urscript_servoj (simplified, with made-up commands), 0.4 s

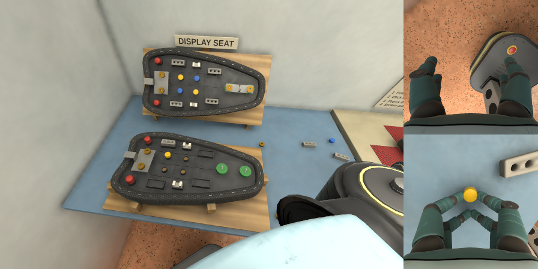R joints 80 125 -135 80 -68 40 -21, 14 -658 800, 0 0 -100, -80 59 0, 17, tips 19 -17 129, 19 16 130, -19 5 127, -19 -5 127. L joints -21 28 -41 51 -163 18 -30, 63 318 485, 0 0 -100, 48 -88 0, 112, tips 19 66 131, 19 -66 131, -19 -66 131, -19 66 131. Torso joints 756. Base. Head -29 50. Camera 117 -39 1452, 56 -31 -77, -48 -88 0
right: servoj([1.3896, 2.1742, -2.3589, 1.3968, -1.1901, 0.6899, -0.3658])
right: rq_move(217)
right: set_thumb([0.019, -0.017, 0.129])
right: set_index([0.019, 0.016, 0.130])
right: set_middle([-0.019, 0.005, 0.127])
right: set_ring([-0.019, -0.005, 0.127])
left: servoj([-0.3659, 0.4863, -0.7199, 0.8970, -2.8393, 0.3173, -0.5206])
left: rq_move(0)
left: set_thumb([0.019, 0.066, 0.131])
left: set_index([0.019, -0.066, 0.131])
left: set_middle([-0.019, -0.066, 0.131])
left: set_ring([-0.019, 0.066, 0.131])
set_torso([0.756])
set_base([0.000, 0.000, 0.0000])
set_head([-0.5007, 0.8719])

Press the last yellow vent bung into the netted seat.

right: servoj([1.2004, 2.2300, -2.1305, 1.5854, -1.2563, 0.7402, -0.3062])
right: rq_move(252)
right: set_thumb([0.019, -0.004, 0.125])
right: set_index([0.019, -0.006, 0.120])
right: set_middle([-0.019, -0.006, 0.121])
right: set_ring([-0.019, 0.005, 0.121])
left: servoj([-0.3654, 0.4864, -0.7206, 0.8967, -2.8384, 0.3176, -0.5210])
set_base([0.000, 0.000, -0.0001])
